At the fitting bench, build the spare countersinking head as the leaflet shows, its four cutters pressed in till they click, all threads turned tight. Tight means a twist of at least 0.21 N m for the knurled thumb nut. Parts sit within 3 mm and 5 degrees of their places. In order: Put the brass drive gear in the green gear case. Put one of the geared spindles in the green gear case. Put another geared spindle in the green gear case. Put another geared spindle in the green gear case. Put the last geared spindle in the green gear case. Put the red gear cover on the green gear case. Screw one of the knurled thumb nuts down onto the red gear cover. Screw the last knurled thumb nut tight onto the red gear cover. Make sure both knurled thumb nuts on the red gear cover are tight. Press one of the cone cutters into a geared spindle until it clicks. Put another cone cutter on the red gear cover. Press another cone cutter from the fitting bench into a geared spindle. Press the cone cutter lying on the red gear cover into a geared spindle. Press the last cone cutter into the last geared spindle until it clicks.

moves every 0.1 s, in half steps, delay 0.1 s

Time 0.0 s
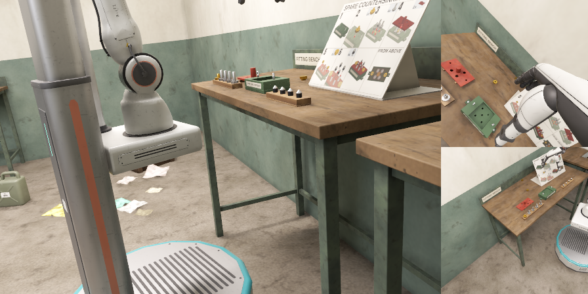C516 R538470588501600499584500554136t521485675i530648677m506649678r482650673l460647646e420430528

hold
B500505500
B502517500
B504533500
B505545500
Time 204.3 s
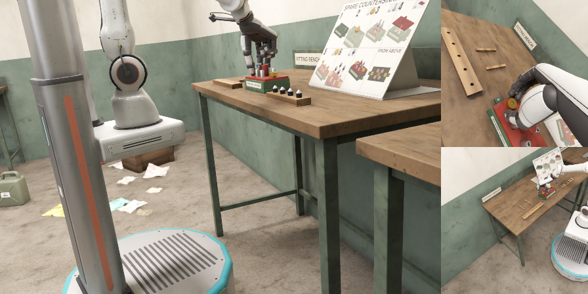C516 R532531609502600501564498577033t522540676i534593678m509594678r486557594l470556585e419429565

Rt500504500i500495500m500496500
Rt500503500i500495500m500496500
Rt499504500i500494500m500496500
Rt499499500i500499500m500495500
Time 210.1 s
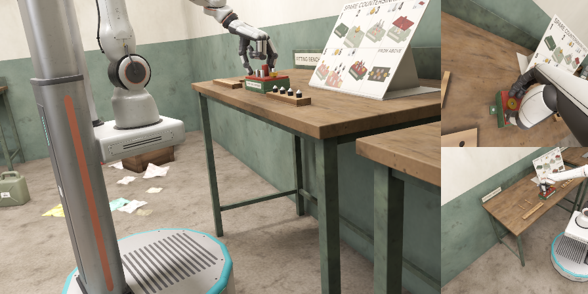C516 R532531610501600498599499483040t521538676i534595678m509604678r486556592l469555584e415429562

R500500497502456501500t500499500m500497499
R498500499503462500500t501506499i499497499m500497498r500501500l501500499
R498500499503466500500t501513497i499494498m500495498r500500496l501501496
R498500499503466500500t501516496i499493498m500494498
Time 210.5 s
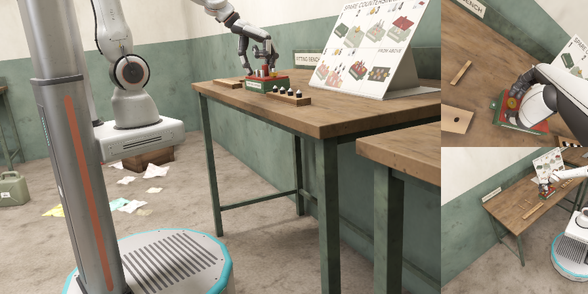C516 R532531609501600499599499516034t522541676i533593678m509599677r486557593l470555584e411429561

R500498500503466500500t501510498i499493499r500500496l501501496
R501496498501466498500t500503500i500496500m500500501r500500496l501501496
R503496500501466498500t499495502i500500501m500505502r500501496
R503498500502466501500r500501496l500501497
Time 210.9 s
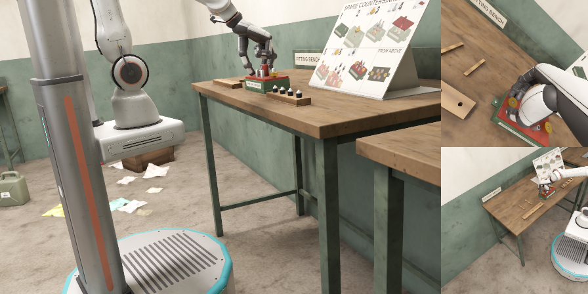C516 R532531609502600499591499540025t523545675i533590678m509595677r486557587l470557578e411429562

R501498498502466501500t499498500i500499500m500501500r499502498l500500499
R500498500503466500500t500496500i500504500m500496500r500500509l500498508
R500498500503478500500t500495500i500505500m500497500
hold
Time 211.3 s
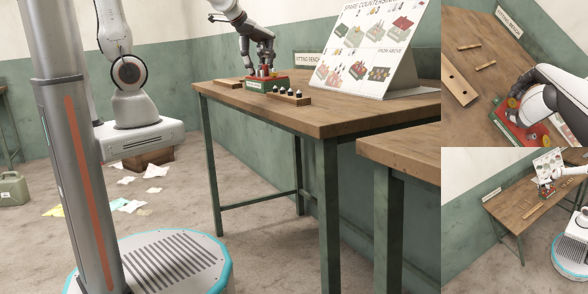C516 R532531609502600499579499561032t522541676i533592678m509596677r486557590l470556581e415429564

R500498500502498501500t500498500
hold
hold
Rt500501500i500498500m500499500
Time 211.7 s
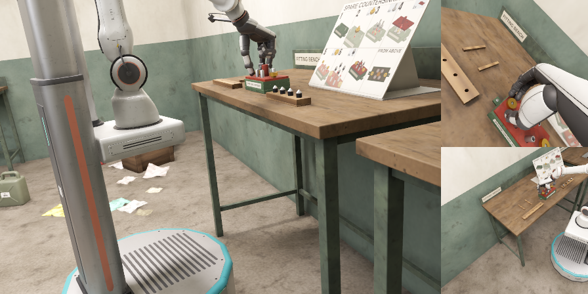C516 R532531609502600500578499563036t521538676i533595678m509595678r486557594l470555585e415429564

Rt500504500i500495500m500496500
hold
Rt500504500i500495500m500496500
Rt500503500i500495500m500496500
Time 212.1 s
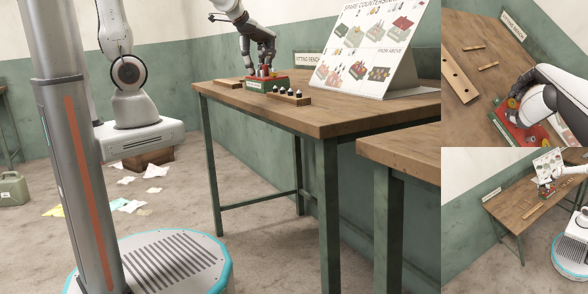C516 R532531609501600500578499563028t522542676i533590678m509591678r486557594l470555585e415429564

Rt500503500i500495500m500496500
Rt500499500i500499500m500496500
Rm500496500
Rt500503499i500496499m500499499
Rt501518496i499489497m500493497r500500497l500501497
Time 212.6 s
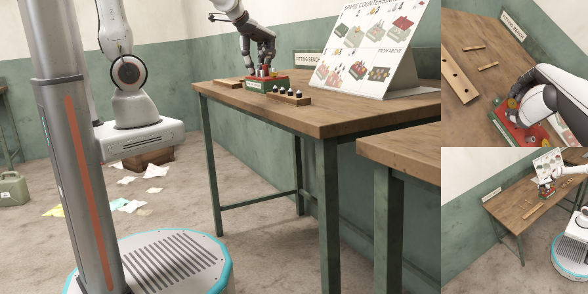C516 R533531609501600500578499563024t522542676i534588678m509587678r486557594l470555585e415429564

Rt502525493i498486496m500490495r500500496l501500496
Rt502524493m500490496r500500496l501501496
Rt502527491i497485495m499488495r499500496l501501496
Rt503530489i497483494m499486494r499500496l501501496
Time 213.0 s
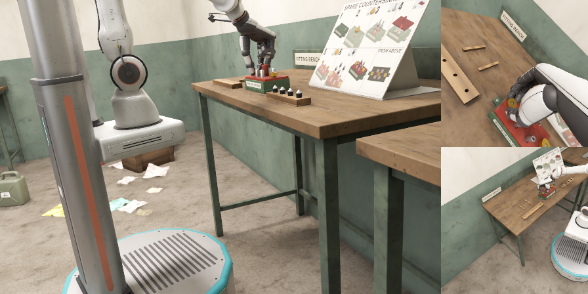C516 R532531609501600500578499563020t522545676i534586678m509586677r486557589l470557580e415429564

Rt503533487i497481493m499485493r500500496
Rt503534487r500501496l500501497
Rt503534487i496481493m500485493r500501496l500501497
R500498500500506500500r500501496l500501497
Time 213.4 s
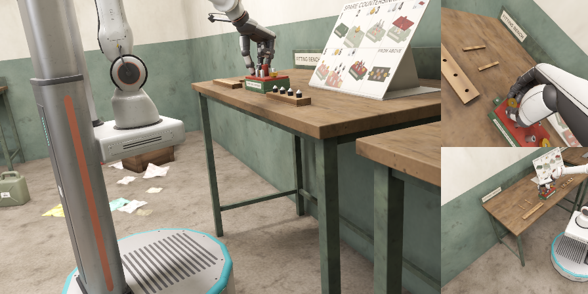C516 R532531609501600500578499563018t522546676i535585678m508586677r486558584l470558576e415429564

R501500498500518500500r500501496l500501497
R500500497500530500500
R500500497498534499500m499484493r499502498l500501498
R500500497498534499500
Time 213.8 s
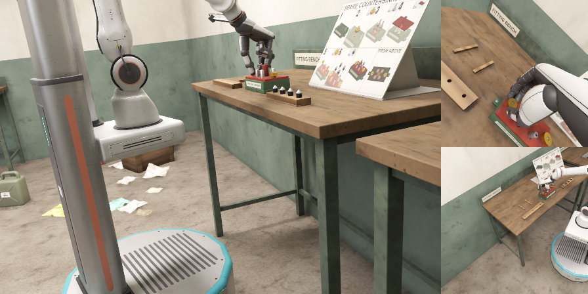C516 R532531610501600500588499547018t519546676i534585678m509587677r486559580l469559573e412429563

R500500497497534500500t508534487r499502499
R501500496497534500500
R501500496497536500500t510530489i496484494m499484493
R501500496498536499500t511534487i496482493m499483492
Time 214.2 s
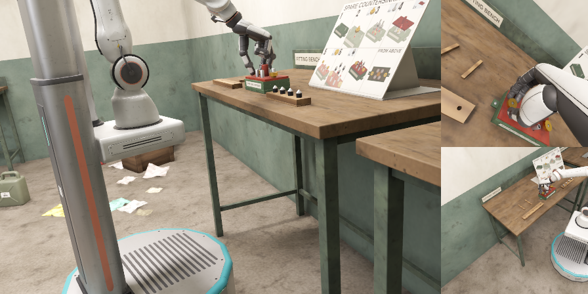C516 R532531610501600500597499523018t516547675i534585678m509587677r485561580l469559572e411429561

R501500496498538499500t512534487
R500500497499538502500t513534487i496481493
R501500496499536502500t515534487
R500498497497528500500
